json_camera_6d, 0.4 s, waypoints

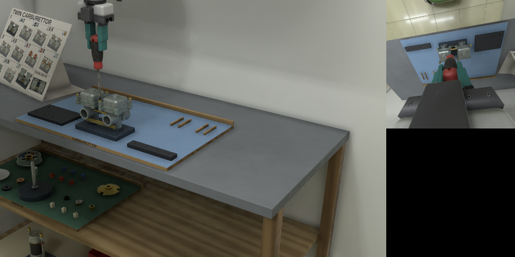R -279 -243 1582, -2 92 40, -86 -22 47, 31. Base. Camera 705, 2 -92 -39
{"arm": {"position": [-0.279, -0.243, 1.582], "rotation": [-0.518, 0.327, -0.790, -0.855, -0.224, 0.468], "gripper": 0.031}, "base": [0.000, 0.000, 0.000]}

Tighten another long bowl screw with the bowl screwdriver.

{"arm": {"position": [-0.278, -0.256, 1.577], "rotation": [-0.447, 0.344, -0.826, -0.894, -0.196, 0.402], "gripper": 0.022}, "base": [0.000, 0.000, 0.000]}
